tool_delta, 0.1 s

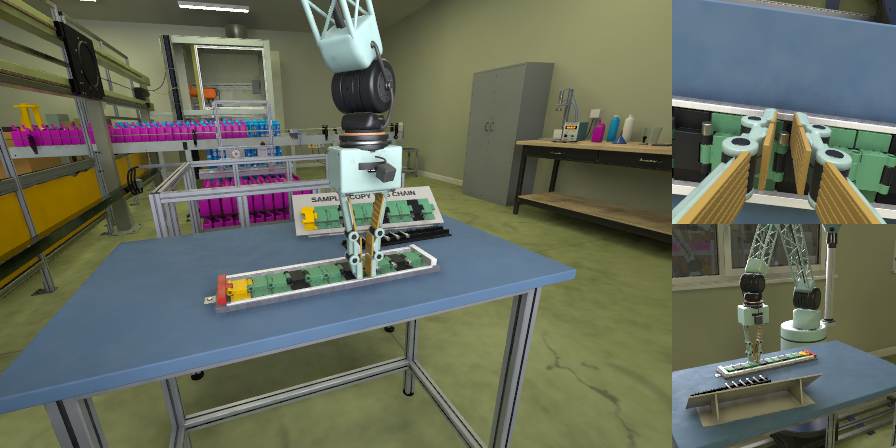R 50 284 593, 0 100 0, -95 0 -31, 16. Camera 324, -1 31 95, 100 3 0

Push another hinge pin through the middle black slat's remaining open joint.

R499498481
